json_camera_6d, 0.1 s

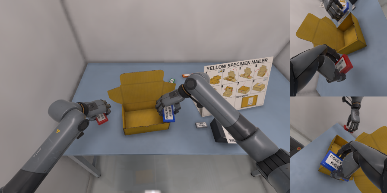R 111 78 690, 0 65 76, -100 1 -1, 53, tips 17 8 124, 26 78 125, 6 78 125, -15 78 121. L -219 91 680, -18 38 91, -81 46 -36, 45, tips 16 -13 124, 26 -74 125, 6 -75 124, -15 -71 121. Base. Head 0 50. Camera 1494, 0 -64 -77
{"right": {"position": [0.111, 0.078, 0.690], "rotation": [0.014, 0.763, -0.646, -1.000, 0.010, -0.009], "gripper": 0.053, "thumb": [0.017, 0.008, 0.124], "index": [0.026, 0.078, 0.125], "middle": [0.006, 0.078, 0.125], "ring": [-0.015, 0.078, 0.121]}, "left": {"position": [-0.219, 0.091, 0.680], "rotation": [0.555, 0.802, -0.221, -0.811, 0.463, -0.358], "gripper": 0.045, "thumb": [0.016, -0.013, 0.124], "index": [0.026, -0.074, 0.125], "middle": [0.006, -0.075, 0.124], "ring": [-0.015, -0.071, 0.121]}, "base": [0.000, 0.000, 0.000], "head": [0.001, 0.872]}

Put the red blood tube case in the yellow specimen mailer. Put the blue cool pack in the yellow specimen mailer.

{"right": {"position": [0.066, 0.066, 0.707], "rotation": [0.105, 0.758, -0.644, -0.994, 0.074, -0.075], "gripper": 0.038, "thumb": [0.018, 0.025, 0.123], "index": [0.025, 0.068, 0.123], "middle": [0.006, 0.072, 0.124], "ring": [-0.015, 0.076, 0.121]}, "left": {"position": [-0.216, 0.092, 0.679], "rotation": [0.551, 0.805, -0.221, -0.814, 0.460, -0.354], "gripper": 0.030, "thumb": [0.017, -0.031, 0.122], "index": [0.025, -0.064, 0.123], "middle": [0.006, -0.069, 0.123], "ring": [-0.015, -0.069, 0.121]}, "base": [0.000, 0.000, 0.000], "head": [0.001, 0.872]}
